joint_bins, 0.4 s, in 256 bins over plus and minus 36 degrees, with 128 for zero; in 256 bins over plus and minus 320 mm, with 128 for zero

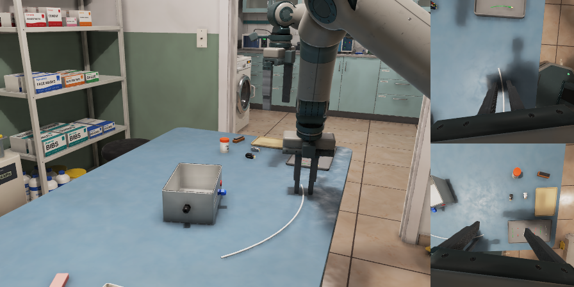R joints 116 22 -103 67 -67 97 -136, 705 -157 215, 0 0 -100, 0 -100 0, 128. L joints 129 3 -139 108 -52 33 4, 550 -21 14, 7 -16 -98, -92 -40 0, 26. Torso joints 535. Camera 227 910 453, 53 -79 -31, -83 -55 1

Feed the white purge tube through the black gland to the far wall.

128 128 128 128 128 128 128 255 128 128 129 127 129 130 127 7 128
